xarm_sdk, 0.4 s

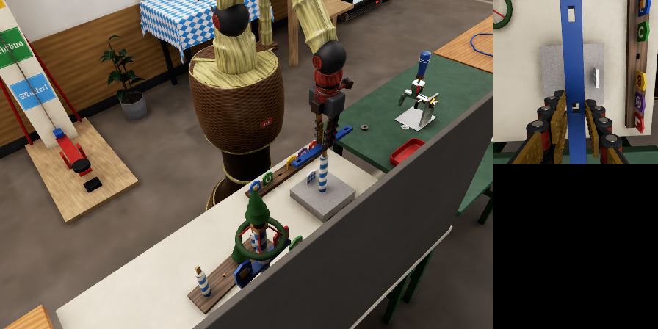R 555 -28 266, -2 0 -100, -100 -7 1, 21. Base. Camera 1168 -638 1012, -63 34 -69, 56 82 -10
arm.set_servo_cartesian([555.2, -28.2, 266.3, 179.1, 0.2, -85.8])
arm.set_gripper_position(136)
base.move(0.0, 0.0, 0.0)

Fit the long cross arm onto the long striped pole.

arm.set_servo_cartesian([557.0, -24.9, 253.4, 179.5, 0.3, -85.8])
arm.set_gripper_position(3)
